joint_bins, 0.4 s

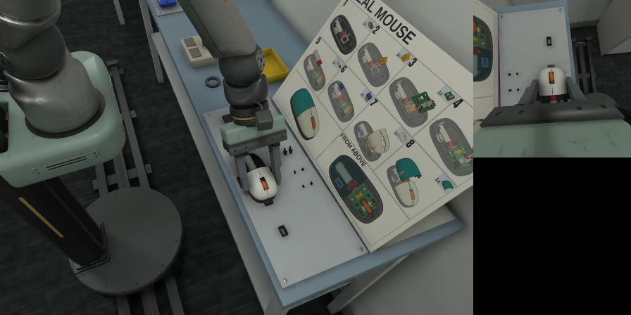R joints 48 28 20 130 -82 36 -46, 365 -308 28, -1 -51 -86, -100 2 0, 56. Torso joints 487. Camera 188 -604 558, 23 55 -80, 92 -38 1

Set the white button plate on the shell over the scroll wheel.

128 128 128 128 128 128 128 163 128
